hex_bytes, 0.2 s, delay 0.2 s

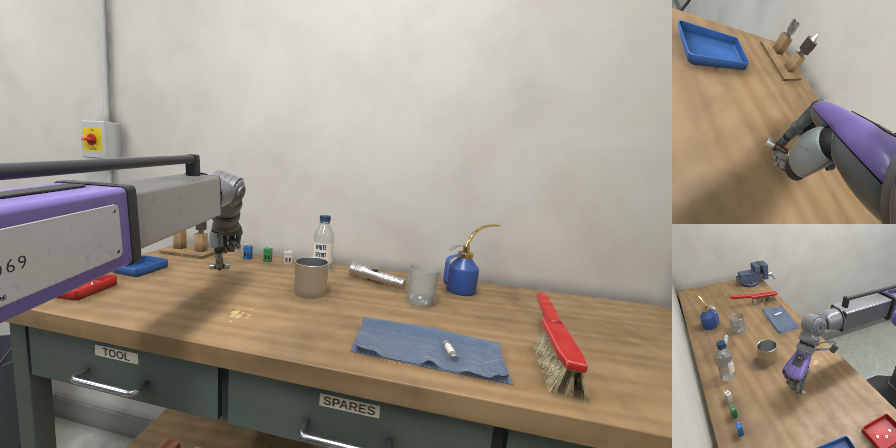R -283 261 846, 1 100 -2, -30 2 96, 0, tips 15 37 121, 16 61 122, 7 32 75, -8 28 68, -17 30 58. Camera 310, 1 16 99, 100 -7 0

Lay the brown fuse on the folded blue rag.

7DF7D17AD800800800FFF8008008008008008008018087F48017FF7F2800800800
